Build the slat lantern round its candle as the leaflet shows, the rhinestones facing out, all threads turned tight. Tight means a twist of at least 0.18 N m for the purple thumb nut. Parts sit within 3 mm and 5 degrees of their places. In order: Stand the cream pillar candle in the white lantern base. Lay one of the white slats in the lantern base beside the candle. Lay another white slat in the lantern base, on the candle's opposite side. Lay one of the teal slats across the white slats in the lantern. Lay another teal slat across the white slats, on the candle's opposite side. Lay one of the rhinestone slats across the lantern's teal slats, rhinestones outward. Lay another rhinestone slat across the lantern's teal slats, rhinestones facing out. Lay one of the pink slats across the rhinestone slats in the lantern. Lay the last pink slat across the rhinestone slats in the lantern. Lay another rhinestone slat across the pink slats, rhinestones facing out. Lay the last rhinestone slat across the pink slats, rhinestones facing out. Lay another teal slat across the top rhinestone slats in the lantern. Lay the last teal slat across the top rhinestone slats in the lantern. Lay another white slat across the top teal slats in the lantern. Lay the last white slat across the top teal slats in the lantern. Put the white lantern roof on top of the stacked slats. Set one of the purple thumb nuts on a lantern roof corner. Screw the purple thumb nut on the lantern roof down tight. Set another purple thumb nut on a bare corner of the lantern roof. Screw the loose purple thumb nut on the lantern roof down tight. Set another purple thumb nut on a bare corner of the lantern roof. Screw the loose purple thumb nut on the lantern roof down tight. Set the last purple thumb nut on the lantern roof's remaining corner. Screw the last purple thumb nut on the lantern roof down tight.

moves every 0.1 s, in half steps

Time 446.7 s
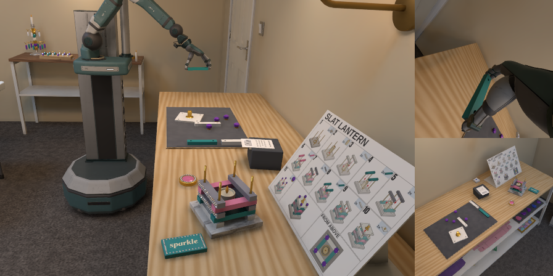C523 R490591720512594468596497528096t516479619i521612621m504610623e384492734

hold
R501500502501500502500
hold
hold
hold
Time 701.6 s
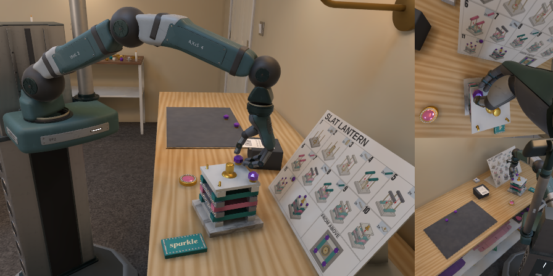C523 R528596449443580519576560475021t515528624i521565625m504565625e452519468

R500500520500384500500
R494500519500384500500
R490498517500384500500
R486498515500386500500
R484500512500388500500
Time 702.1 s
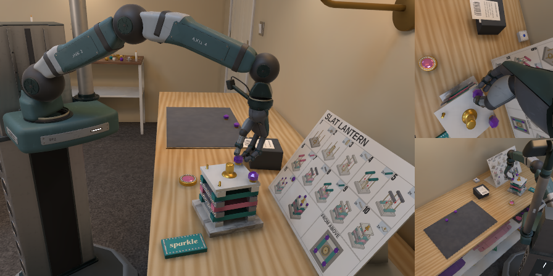C523 R527596452457580458558560555022t515528624i521565625m504565625e451516473

R481500508500388500500
R482500506500388500500
R481500501500390500500
R480500497501392502500
R481498494501394502500
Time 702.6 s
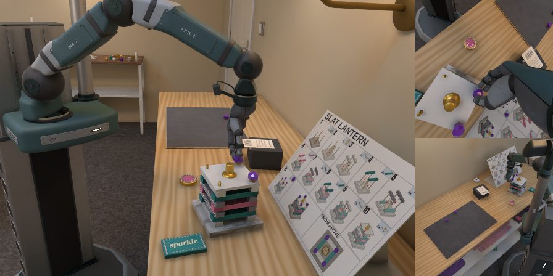C523 R524597452514580441482560578022t515528624i521565625m504565625e444506477

R483498490500396500500
R486500488500398500500
R491500487500404500500
R496500491500440500500
hold
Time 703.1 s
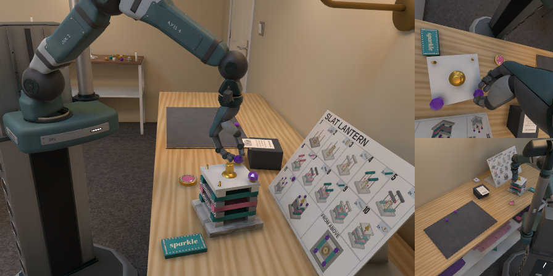C523 R523596450553580471430561538022t515528624i521565625m504565625e438500476

R500500500501496502500
hold
R500500500500500500500
Rt500504500i500496500m500496500
R500504497500502500500
R504508495t500504500i500496500m500496500
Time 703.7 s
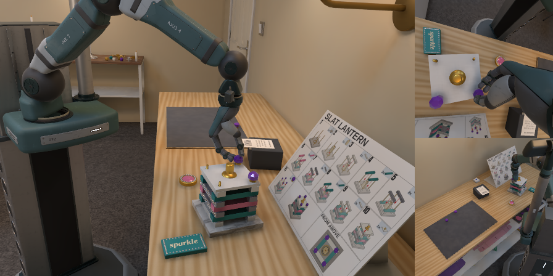C523 R523597450553580472429560537016t515531624i521562625m504562625e438501476

R505508497t500504500i500495500m500495500
Rt500501500i500499500m501499500
R505506497500504500500t500505498i499497498m501498499
R506506498500508500500i499498499
R506506498500522500500
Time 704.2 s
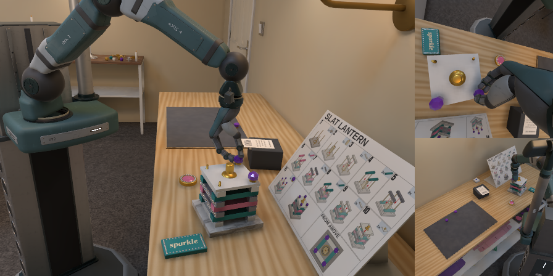C523 R523597450552580470430560539015t515532624i521561625m504562625e439501476

R508504501500540500500
R511504505500572500500
R515506507499598498500
R518506504499612498500
R520506500500616500500
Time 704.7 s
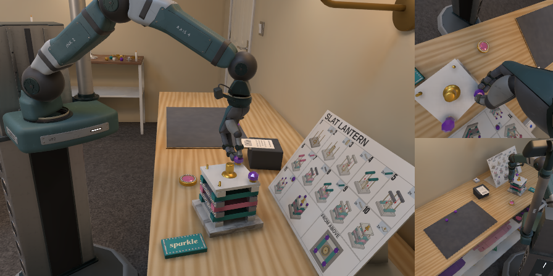C523 R524597451521580443472560575014t514532623i521560625m504563625e444506477

R520506498500618500500
R520506493499614498500
R516504491499596498500
R510504490500576500500
R507504490500564500500
